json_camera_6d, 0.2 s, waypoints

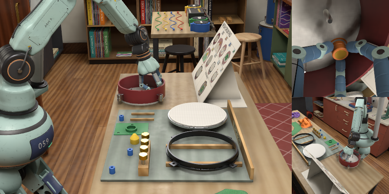R 46 -31 1796, 34 88 34, 94 -29 -18, 25, tips 0 -22 145, 18 9 145, -17 10 144. Base. Camera 1538, -3 -92 -38
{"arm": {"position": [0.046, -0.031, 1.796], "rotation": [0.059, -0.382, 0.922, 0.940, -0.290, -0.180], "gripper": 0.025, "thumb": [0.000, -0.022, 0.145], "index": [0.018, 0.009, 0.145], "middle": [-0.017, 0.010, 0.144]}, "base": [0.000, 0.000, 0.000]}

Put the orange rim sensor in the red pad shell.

{"arm": {"position": [0.047, -0.057, 1.785], "rotation": [0.074, -0.381, 0.921, 0.916, -0.338, -0.214], "gripper": 0.028, "thumb": [0.000, -0.023, 0.145], "index": [0.018, 0.010, 0.145], "middle": [-0.020, 0.012, 0.145]}, "base": [0.000, 0.000, 0.000]}
